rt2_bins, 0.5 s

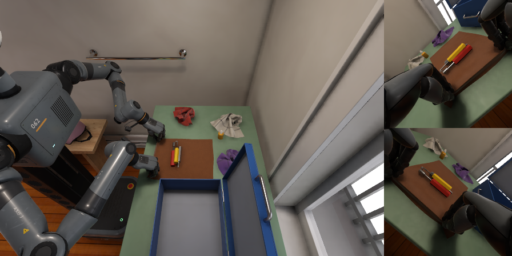R 440 -33 28, -3 -1 -100, 99 11 -3, 0, tips 16 39 124, 24 50 125, 6 49 124, -13 47 120. L 439 150 28, -2 1 -100, -100 9 2, 0, tips 16 -38 125, 24 -51 125, 6 -48 125, -13 -48 120. Base. Camera 666 -450 825, -5 65 -76, 100 5 -2

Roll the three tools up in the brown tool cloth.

0 138 128 141 127 139 129 255 128 128 128 128 128 128 128 128 128 128 128 128 138 128 141 130 138 128 255 128 128 128 128 128 128 128 128 128 128 128 128 128 128 128
